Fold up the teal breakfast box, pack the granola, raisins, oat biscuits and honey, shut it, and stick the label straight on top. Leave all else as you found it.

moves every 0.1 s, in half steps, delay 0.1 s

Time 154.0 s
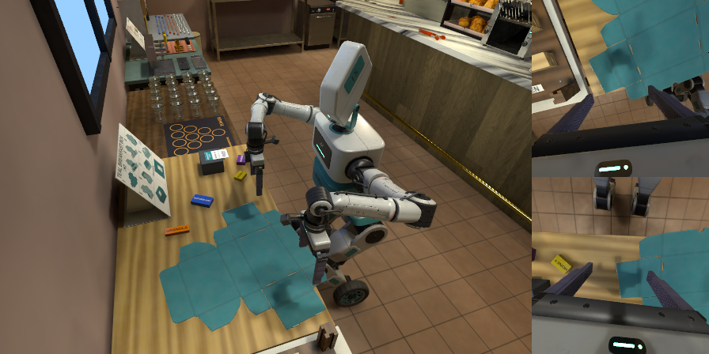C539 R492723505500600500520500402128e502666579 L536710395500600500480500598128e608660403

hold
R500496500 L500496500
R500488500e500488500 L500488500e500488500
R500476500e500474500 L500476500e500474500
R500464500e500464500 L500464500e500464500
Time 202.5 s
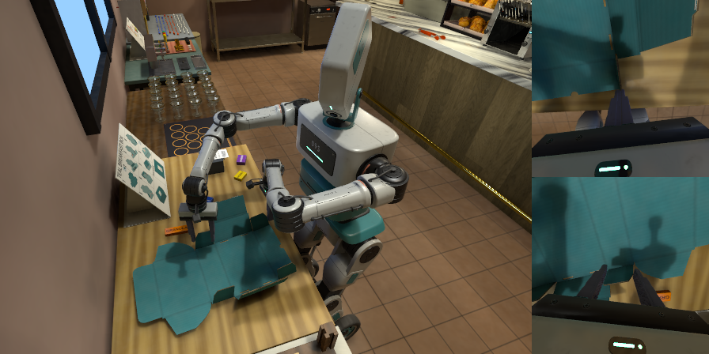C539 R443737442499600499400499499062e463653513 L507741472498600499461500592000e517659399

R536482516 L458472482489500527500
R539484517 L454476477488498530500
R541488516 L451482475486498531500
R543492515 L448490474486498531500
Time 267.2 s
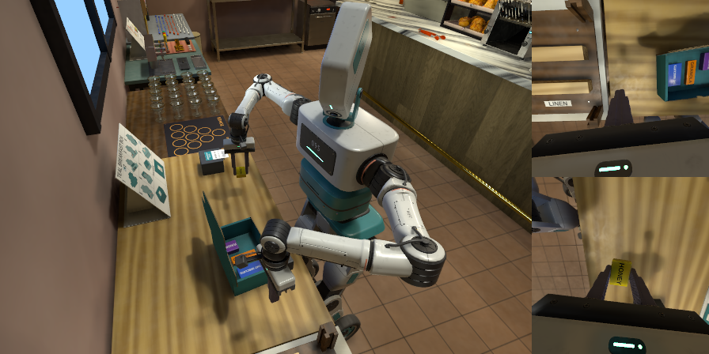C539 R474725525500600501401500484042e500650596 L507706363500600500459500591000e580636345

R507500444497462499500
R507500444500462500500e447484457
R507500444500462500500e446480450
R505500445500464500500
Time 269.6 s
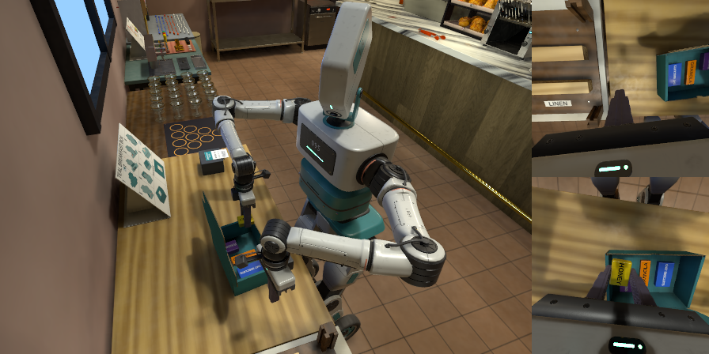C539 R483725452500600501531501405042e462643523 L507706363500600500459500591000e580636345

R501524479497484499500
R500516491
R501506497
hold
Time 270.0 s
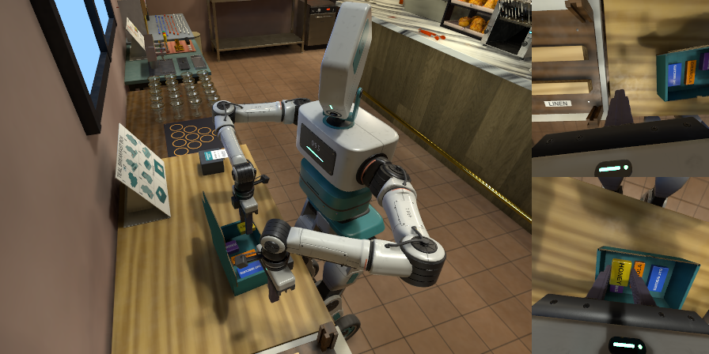C539 R484729448500600500541500409042e462646518 L507706363500600500459500591000e580636345

hold
hold
R503524501
R503552501
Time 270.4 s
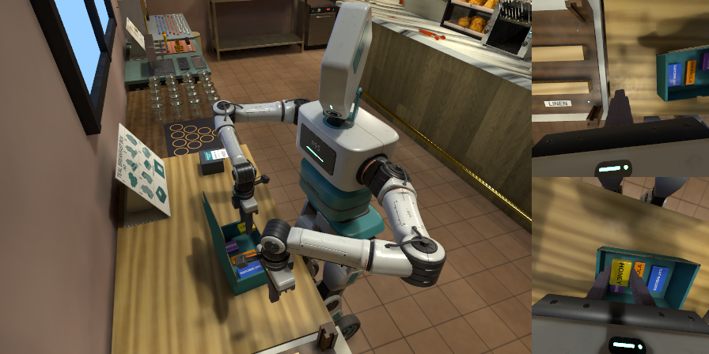C539 R484729448500600500541500409042e462646518 L507706363500600500459500591000e580636345

R501574502
R500580500e503538488
R500572500
R500554500500500500511
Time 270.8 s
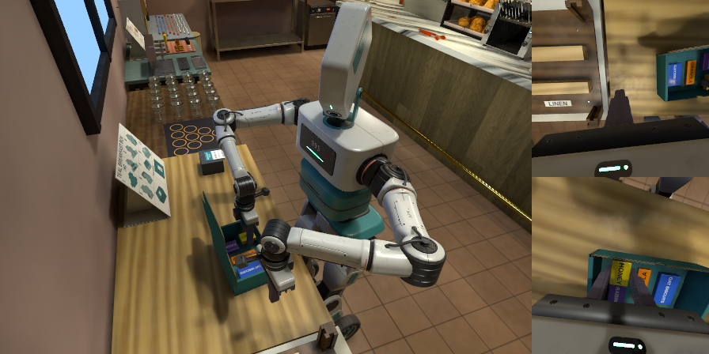C539 R484745448500600500541500409042e463653516 L507707363500600500459500591000e580636345

R500528500
R500508500
hold
hold
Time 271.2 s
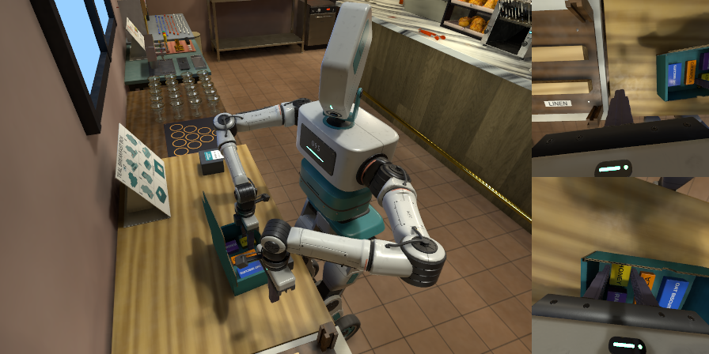C539 R484751448500600500541500409053e463657515 L507706363500600500459500591000e580636345

hold
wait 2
R500474500 L492498515
R500446500 L482496533
R500420500 L474492548
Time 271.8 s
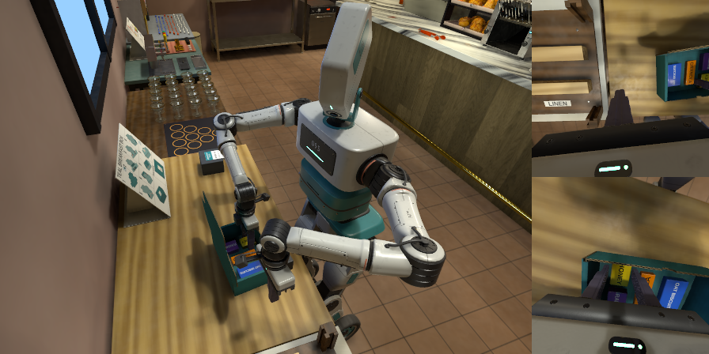C539 R484749448500600500541500409053e463656516 L506706365500600500459500591000e579636345

R499404503500500500493 L469492552
R486402513 L475494545
R472410529502500499480 L482496533
R453428546 L491496518
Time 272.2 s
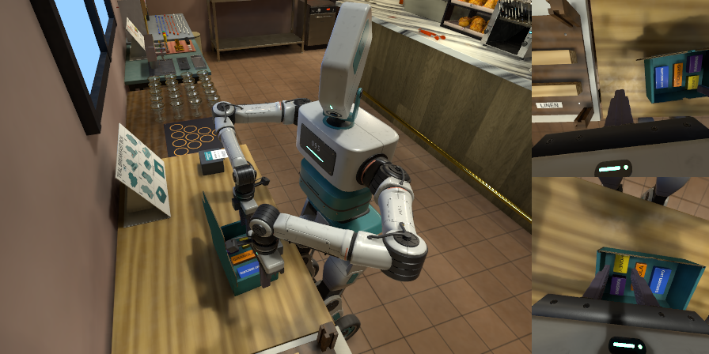C539 R483729449500600499541499409046e462646520 L501705375500600500459501591000e570634347

R439444559500500500486
R434452566e506474579
R434452566502500499489e510476573
R434454566e513482569 L500500500
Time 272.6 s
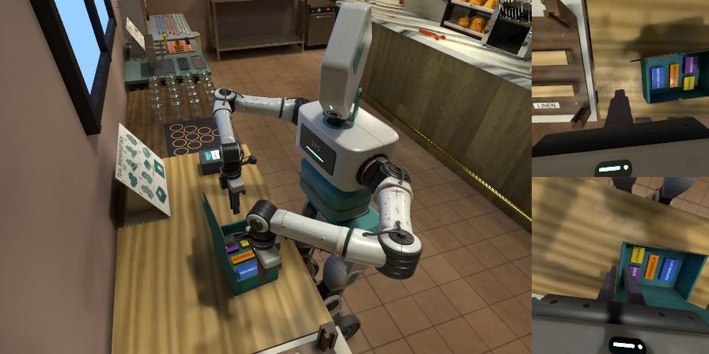C539 R471715461500600499541499409019e462639536 L499704377500600500459500591000e569634348

R437458563501500502493
R450466550501500502500
R466476536
R482488517
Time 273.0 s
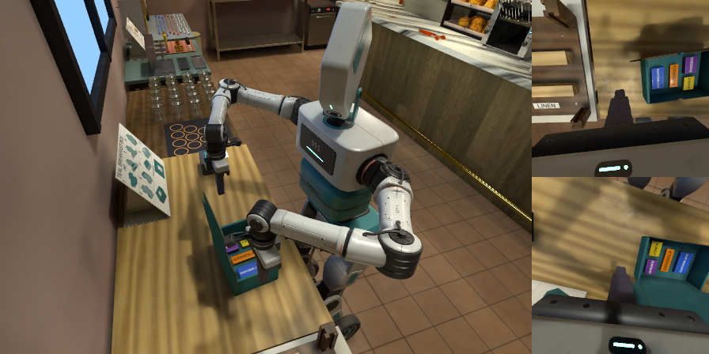C539 R458706475500600499541499409000e465636550 L499704377500600500459500591000e569634348

R494496505
hold
hold
hold
R488500493499492498500 L487500495503508501500
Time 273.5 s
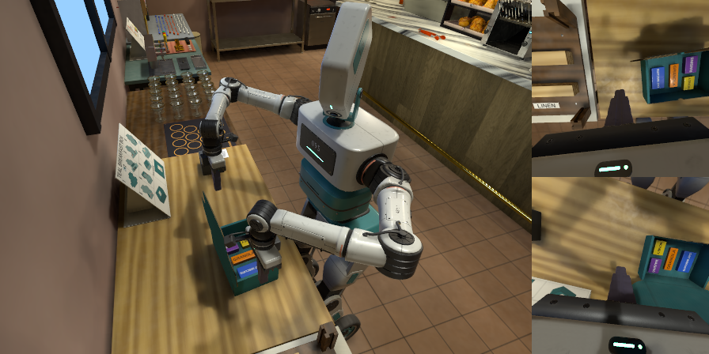C539 R455704477500600500541500409000e466636551 L499704377500600500459500591000e569634348

R474500486497482499500 L473500489503518501500
R460502481496474497500 L459502484504526500500
R452502478496470495500 L451502481504530500500
R449502475494468496500 L446502479505534502500
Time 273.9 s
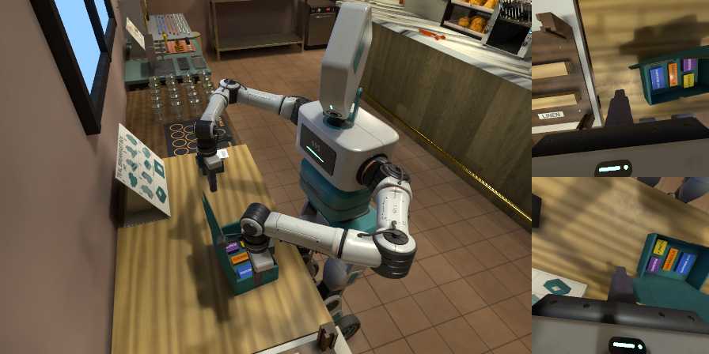C539 R450704474501600499552498414000e465637549 L494704375500600502471498596000e565635349

R450502473495466498500 L446500479505534502500
R450500473495466498500 L447500481505534502500e457504520
R456500472495468498500 L451500485505532502500e459502521
R482500466497478499500 L462502509504522503500e466502518
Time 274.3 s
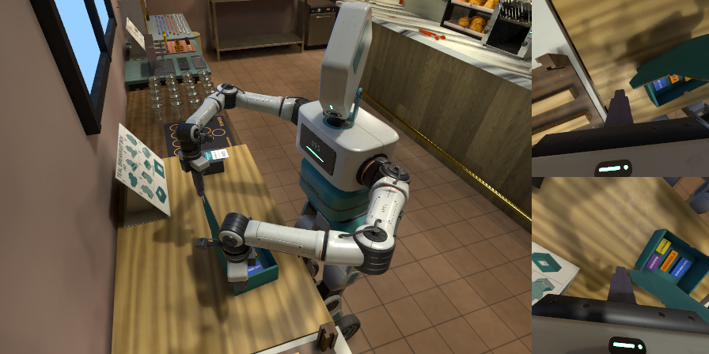C539 R439705469505600496571493430000e463639541 L482705371501600507496493600000e556636353

R510500464498488501500 L480500532501512502500
R527500483 L506500532
R536502505500500500500 L528500522
R541500516 L539500517
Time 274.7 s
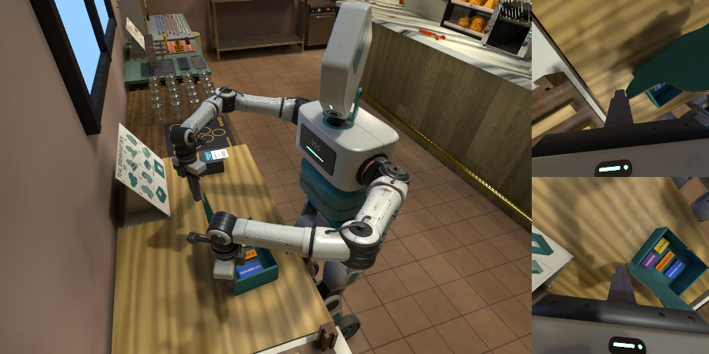C539 R439705463507600495579492439000e462639536 L478705375501600508507491599000e551637355

R543502515 L539502522
R544502508500502500500e505494524 L535502528502496499500
R545502501499508498500e504488514 L532502531502492499500
R544502495499520498500e503494512 L525502535503480501500
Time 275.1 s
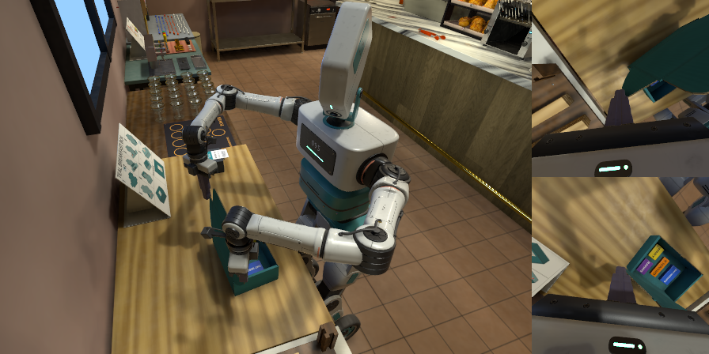C539 R448705466506600495578492438000e463639542 L486705379501600508506492600000e558636352

R540500490497530499500 L518500538503470501500
R538500487497534499500 L515500537502466499500
R534502484499536498500 L512502539502466499500
R533502480499534498500 L507502539503466501500e499488503
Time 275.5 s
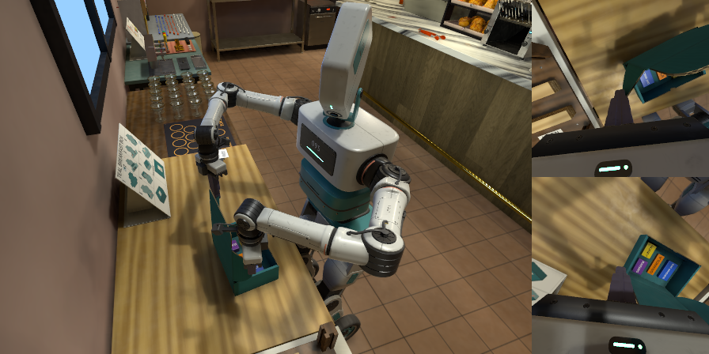C539 R457706465505600493564492424000e464638544 L492705386499600508486492599000e561636350

R533502476499532498500 L503504540501466502500
R530504470499526498500 L498504543500472500500
R526504466500518500500 L492504544502482499500
R520504462500510500500 L484502541502490499500
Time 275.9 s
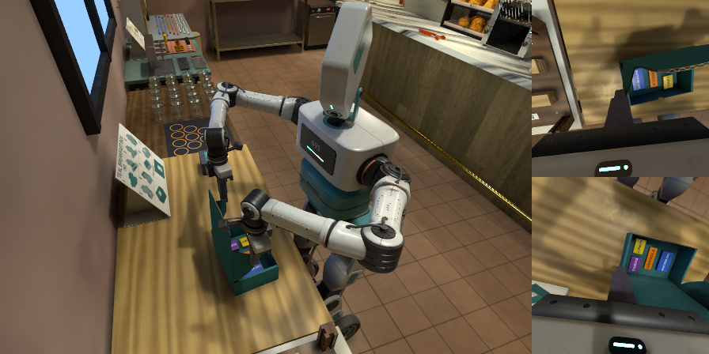C539 R464706460504600492545492411000e463637540 L493706395497600507463492593000e559634352

R512502468 L482502528
R497500499 L496500500
R484498532 L512500468
R468496555 L519498438
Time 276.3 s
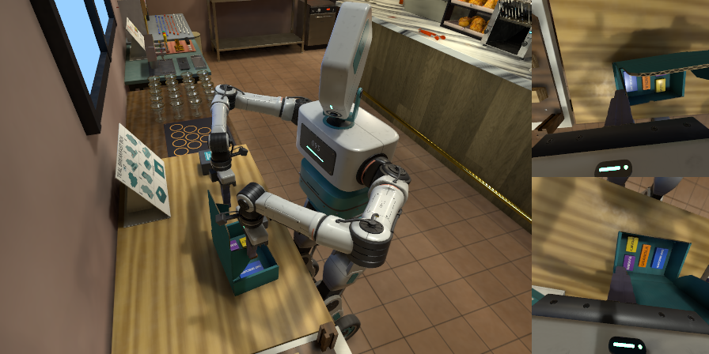C539 R466706455503600493541492409000e463636535 L491706400497600508459492591000e555633354

R453494564500502500500e511498561 L516494422
R441490552500506500500 L498488421500494500500
R437486530500512500500 L479484432500486500500
R447486492500518500500 L458484467500482500500e483486510
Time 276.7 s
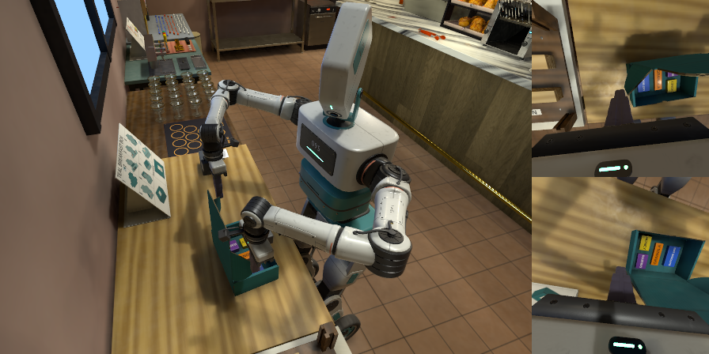C539 R457705467503600492539491408000e465637547 L493705384497600508458491590000e564635349

R463486460500520500500 L447488500498482501500
R484492452 L455492521498488501500
R501498460 L471498527
R504500476 L484500518
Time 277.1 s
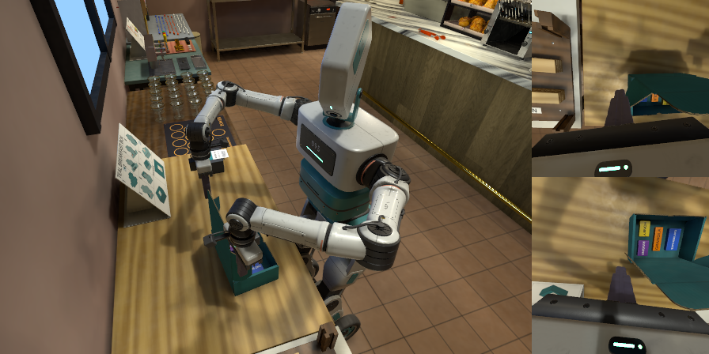C539 R448702462503600491528491404000e464636541 L483702382496600508447491585000e558633353

hold
hold
hold
hold
R507500488 L497500512
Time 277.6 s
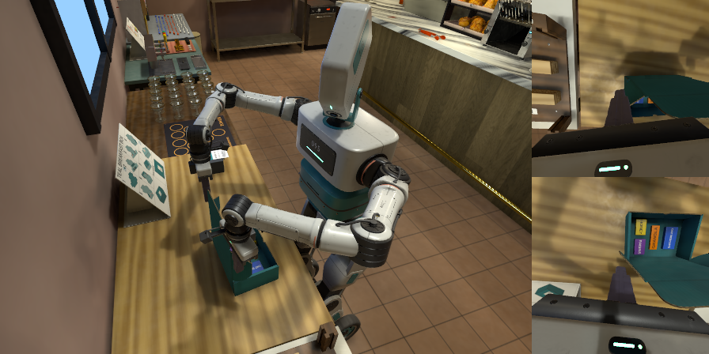C539 R449702459502600491528491404000e463636538 L481702384495600507447491584000e555633354

R513498476 L495498527
R518500472 L496500533
R523500474 L497500532500498500500
R527500477 L500502533
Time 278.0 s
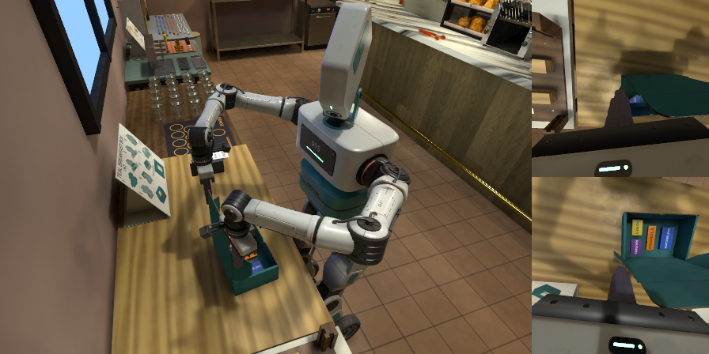C539 R451702455502600492528491404000e463635534 L481702389495600507447491584000e553632355

R528502480 L502504532
R531508495 L515508526503500501500
R537514507496500497500 L531514523
R542522514492500497500e501506535 L539522522506500504500
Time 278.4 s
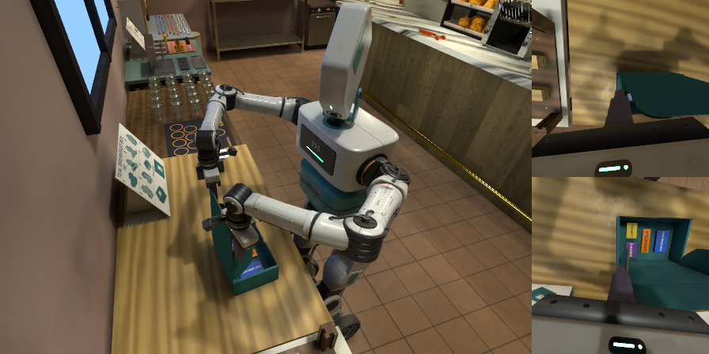C539 R457702452502600492528492404000e463635532 L482703395495600507447491584000e552632356

R542528514489500496500 L539528522511500506500
R539534513489498494500 L537532518511500506500
R537538513489498494500 L534536517511502506500
R535542513489500494500 L532540516511502506500
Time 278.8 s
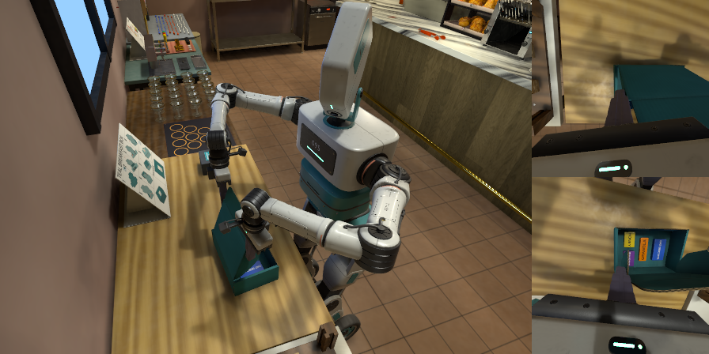C539 R465707455504599485528485405000e463637540 L490707399491599512447485583000e560635351

R532544512489500496500 L529542515511500504500
R529544511492500497500 L526544514508500503500
R524546509495500498500 L523544511505500502500e522516490
R519548509 L520548510e509514496
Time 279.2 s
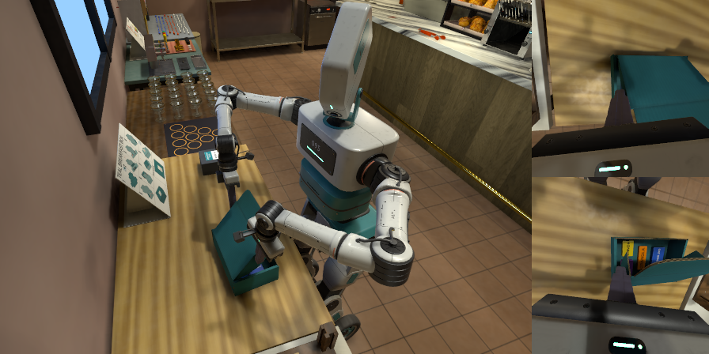C539 R472716458506597478528477407000e464643547 L497716402488597519448477582000e567641347

R517550508499500498500 L518548509e506516495
R513546505 L512546507e503518496
R509536505 L507536506
R500502500 L500502500
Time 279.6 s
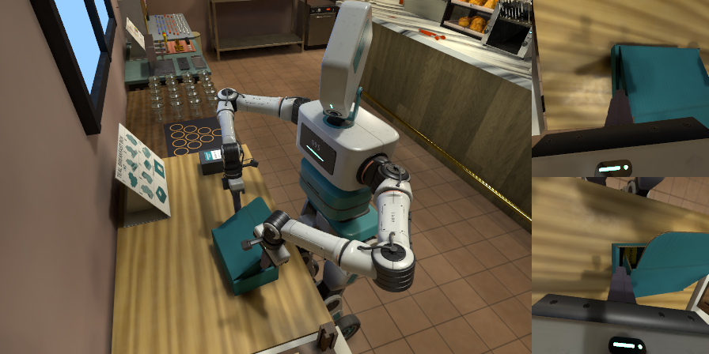C539 R476726460506597477527476407000e464647549 L501726404487597520448476582000e568644347

R494468496 L492468497
R485452492 L484452494
R479448492 L480448490
R473452499e503472507 L483452482
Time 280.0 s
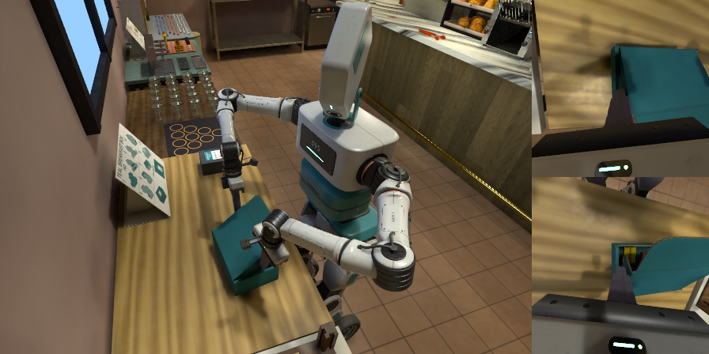C539 R475722459507597477527476407000e464646549 L500722403488597520448476582000e568643347

R471458509 L487458473
R472468520 L497468466
R477480526 L505480464
R487490519 L505492478
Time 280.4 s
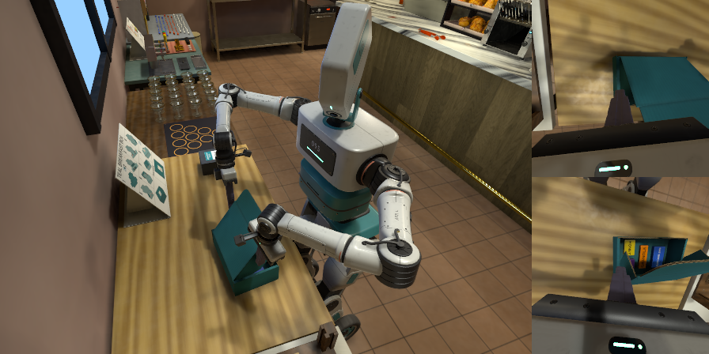C539 R469713461507597477528476407000e465642552 L497713398487597520448476582000e570640346

hold
R498500501
L500500500
hold
hold
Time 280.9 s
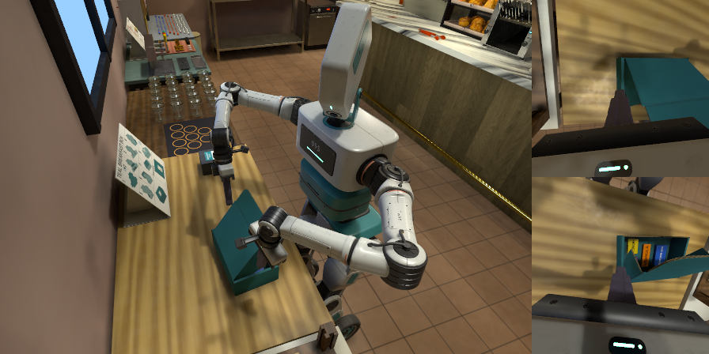C539 R467712463507597477527476407000e466642554 L498712395488597520448476582000e572640346

R478504490505496502510 L504474500495504498500e495480504
R454508482513492505528 L509446500489506496510e489462510
R433510474521490508500 L512422501485510492508
R419512465524488509540 L514406502481514489510
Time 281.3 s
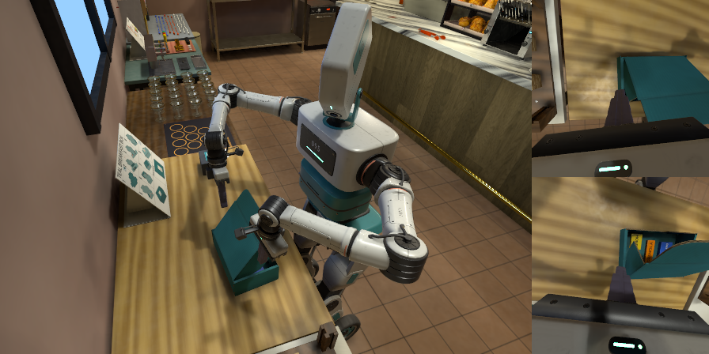C539 R461713461505599484532483407000e464641549 L499704395490598515450482585000e571636347

R427516453524488509540 L513398505481514489500
R446522441520490506540 L512404512481508491516
R479526428512494503538 L505432533487492500500e476446529
R510530418504498498540 L495464555491478509508
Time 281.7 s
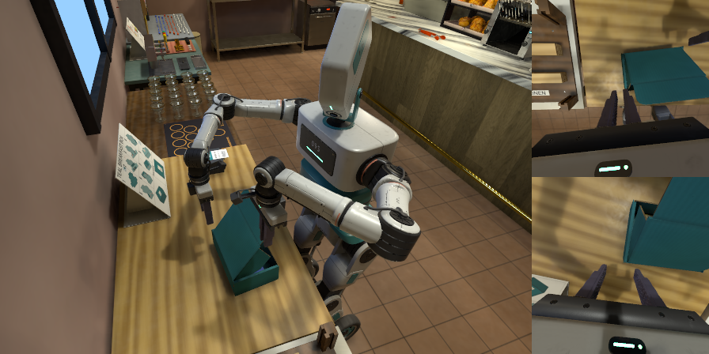C539 R447717449502600500539500408075e462641525 L502683397497600502456497590016e565625352

R524532414501500497528 L491488566495470513500
R525536417501500497519 L487498566499468516505
R523552436502500495500 L486502564500466518500
R519568460503500492500 L488502563500466518506
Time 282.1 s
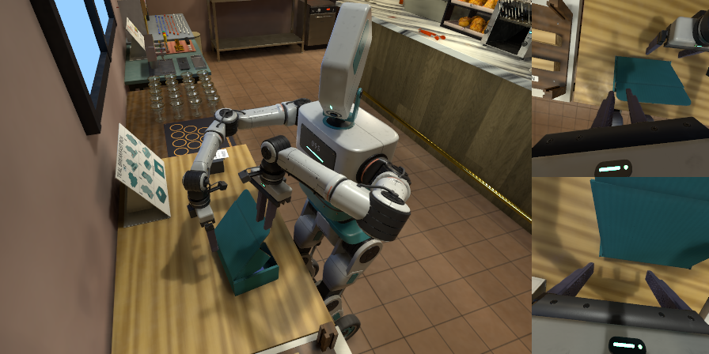C539 R452724432506600503540500408122e466646504 L500680411487599496437495577027e560617358

R517562483503500492500 L489502565501468517500
R515544499502500495500 L487502566501468515505e467464547
R508522503 L484506569499468516500
R501506502 L478512572500472513500
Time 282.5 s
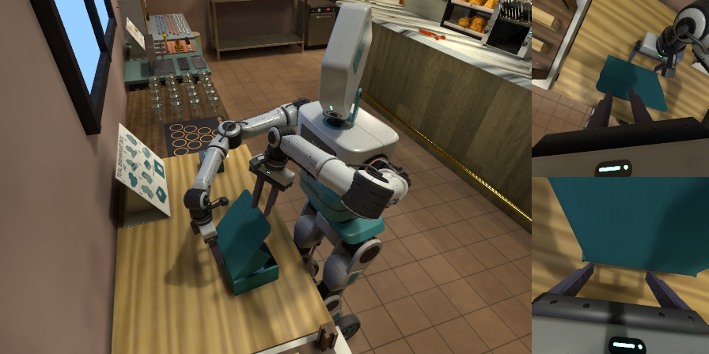C539 R455736429511599506540501408122e469655496 L497681426476597490421486560038e553610366

L480518560502484508500
L480520542
L489514523501500502500
hold
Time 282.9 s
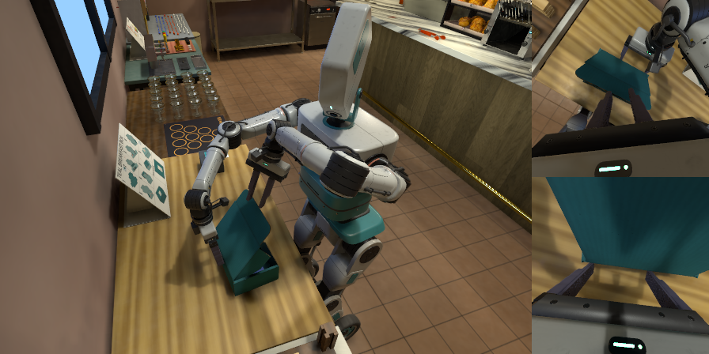C539 R455736429511599505540500408122e469655496 L493684437472595487416482551038e543606378

hold
hold
hold
hold
R503500501 L503516501
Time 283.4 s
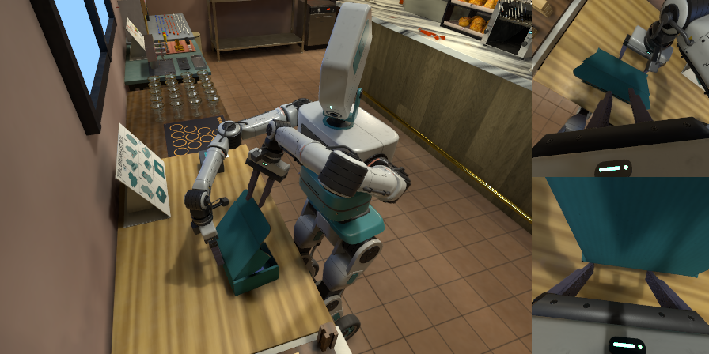C539 R455736429511599505540500408122e469655496 L492685438472595488416482551038e542606379

R503500501500498500500 L506530504500498500500
L514536507
L517542508
R503504501 L508550503e486510504
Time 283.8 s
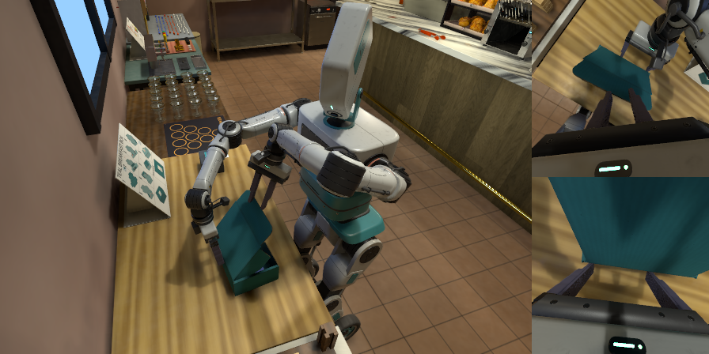C539 R455736429510599505540500409122e469655496 L495689439472595487416482551039e541607380

L496556497e484516503
R510504502 L486558493e483522501
L483556492501502502500
L487550495502502499500
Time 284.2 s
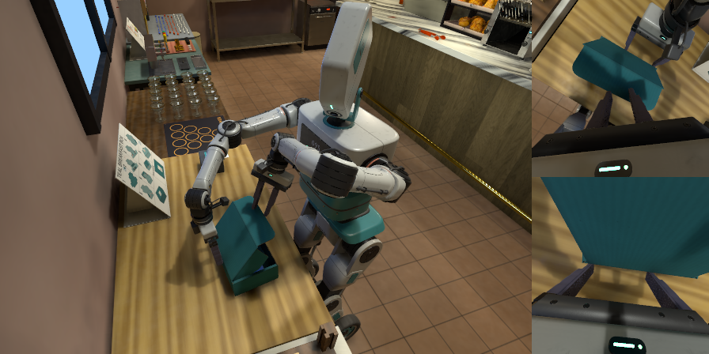C539 R455736429510599505540500409122e469655496 L496699439473595487415483550039e538610381

L492550497504502494500
L500550500506502489500
L507550506505502487500
L511548506503502492500
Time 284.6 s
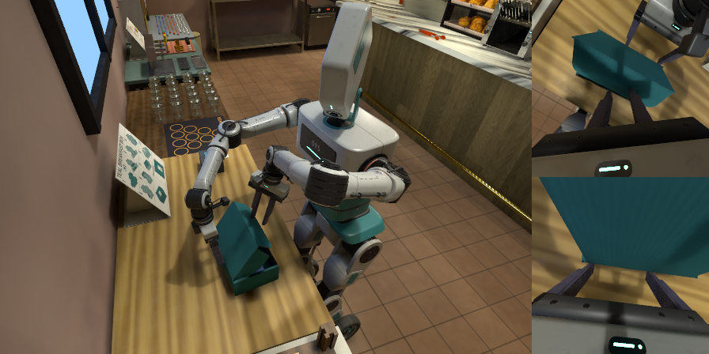C539 R455736429510599505540500409122e469655496 L496709439477597490415485551038e534616380

L512546507
L512546507
L509548505
L507548506
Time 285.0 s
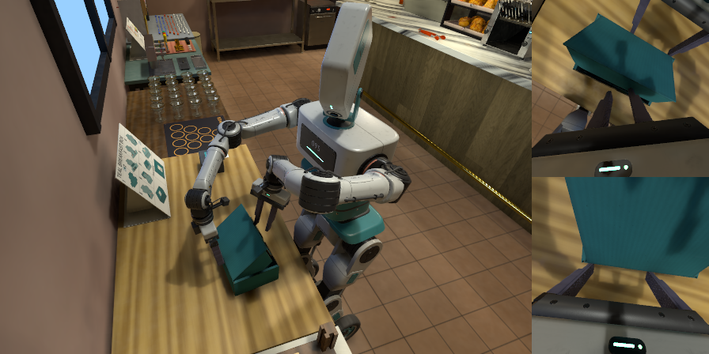C539 R455736429510599505540500409122e469655496 L499719441481598492415488551038e531622381

L507548506e484520512
L506546504e484520514
L506540504
L510524507
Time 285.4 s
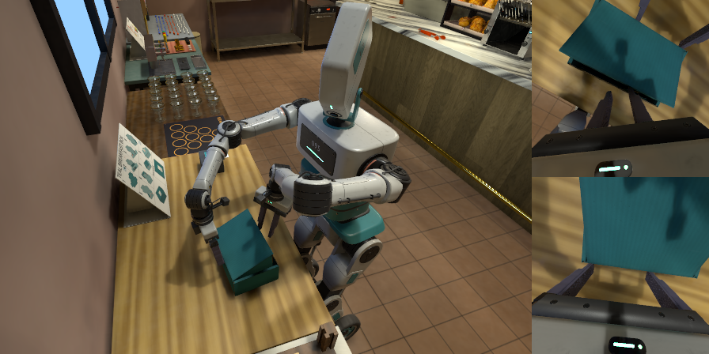C539 R455736429510599505540500409122e469655496 L501729442481598492415488552038e528626383

L514508507
L514500507
L514498507
hold
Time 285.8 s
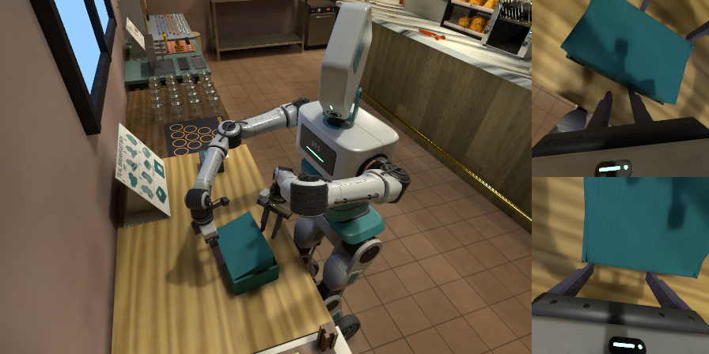C539 R456736429510599505541500409122e469655496 L504731443481598492415488551038e526628384

hold
hold
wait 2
R492488506496500506496
R483472517493500512481 L501496502
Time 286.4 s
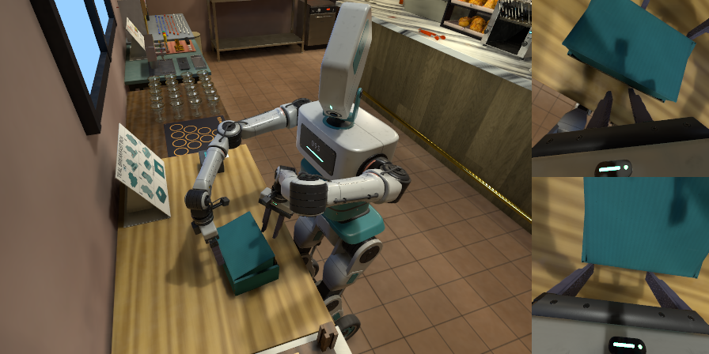C539 R456736429511599505541500409122e469655496 L505731444481598491415488551038e526628384

R471454542494504511500 L504476503502500495500
R468446568495508504471 L503452501504500489500
R483452577497516493500 L494432496507502486500
R501466577498524481495 L481426491508502483500
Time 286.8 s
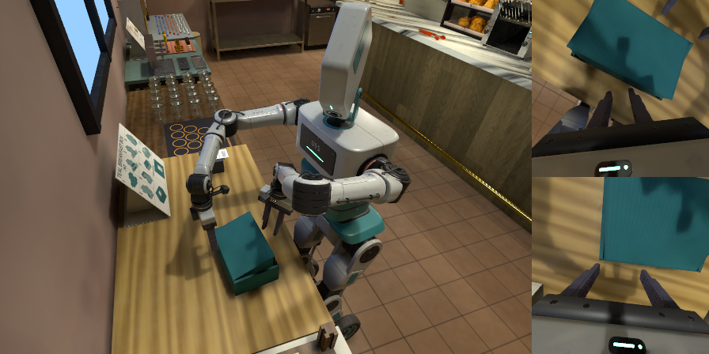C539 R450728438503600500538499407093e464648510 L506726444485599493415490551038e528625382

R512476567500528476500e492490568 L452452478508500483500
R516482559499528474494 L427486466506500484500
R519486555499528474500 L432516468503502488500
R519488555499528474494 L453532480503502492500
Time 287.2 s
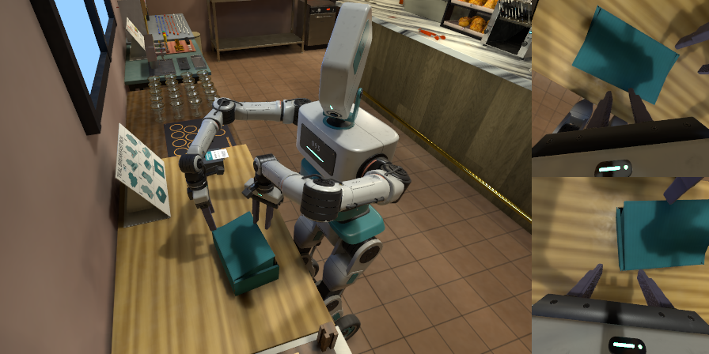C539 R452721453519598496518493402082e462646527 L496715439497600499414498552038e532625377

R519486555499528474500 L481536491501500497500
R518484553501528473495 L497534499
R517486551501528473500 L503534501e494508505
R516488552499528474494 L503536501
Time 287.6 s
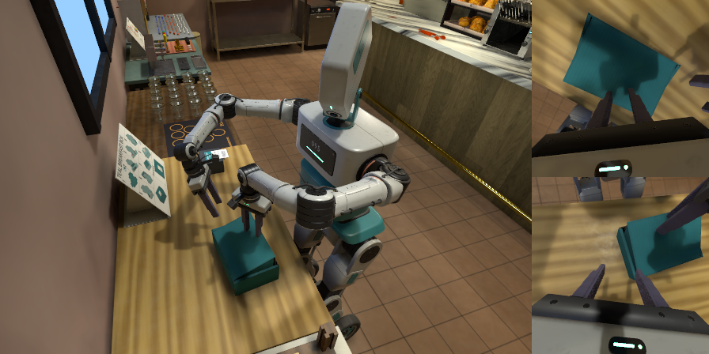C539 R456718465536593489495490401071e462648540 L490722437501600500415501552039e530631377

R514490553499528474500 L501536502
R513490551499528474495 L503536501
R512490550500528476500 L500534500
R512490550500528476494 L500526500
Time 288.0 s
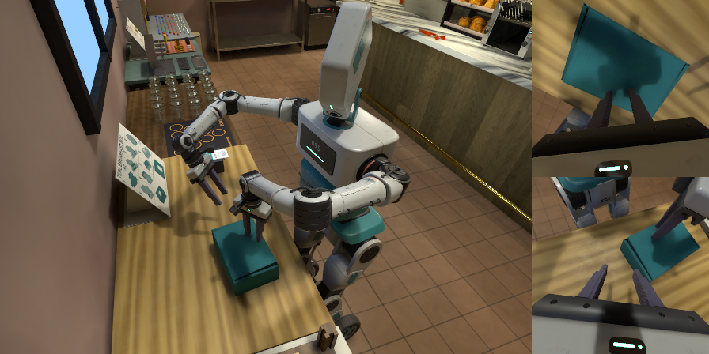C539 R460716476550584479471493404060e466651554 L491729437501600500415501552039e528634378

R512492550499528474500 L499492498
R510492550499528474495 L501462493500504500500
R510492550499526474500 L501452469500516500497
R510492549499526474495 L501462440500528500496
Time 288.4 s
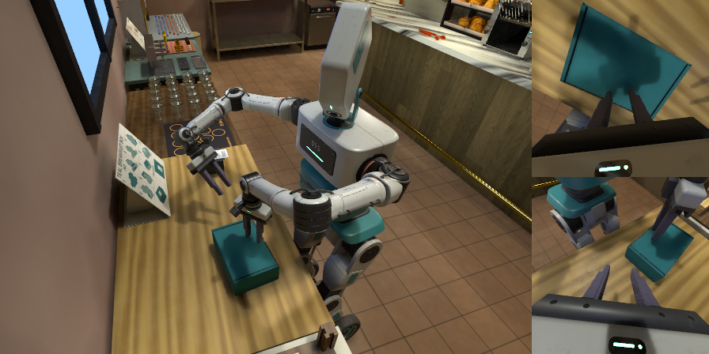C539 R462714487559574466450499413049e471653567 L491729436500600500415500553038e529634378

R507492548498528477500 L499476423500534500500
R508492549500528476496 L498488421500536500500
R508492549499528474500 L498492421500536500500
R507494548499528474497 L500494420499536498497e542498463
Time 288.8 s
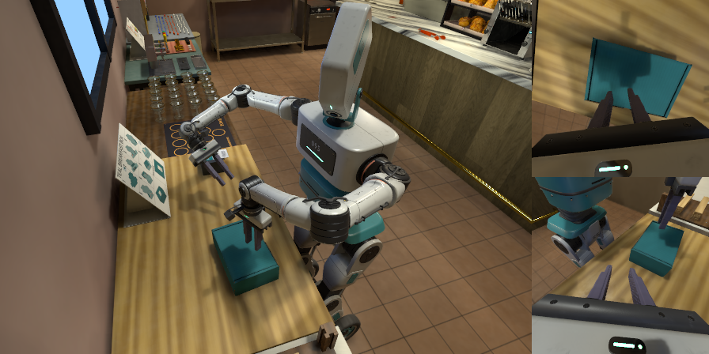C539 R464712498563562452434509426040e478654577 L491722421500600500430500572034e538632367

R504496547500528476500 L500492420497536499500
R502496547498528477497 L498492426498534501500
R503496549497528475500 L499494441500526500500
R502498547499528474497 L498496459500518500500
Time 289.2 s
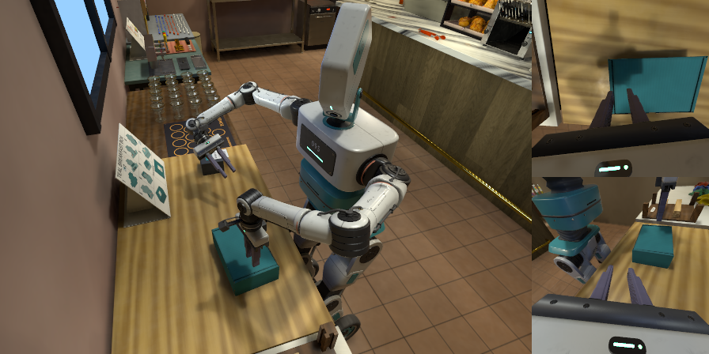C539 R465711509561549438422522441034e486655586 L491721404500600500452500588031e547633359

R501498548499528474500 L499498478498510501500
R501498550499526474500
R501498548500526476500
R500498547500528476496
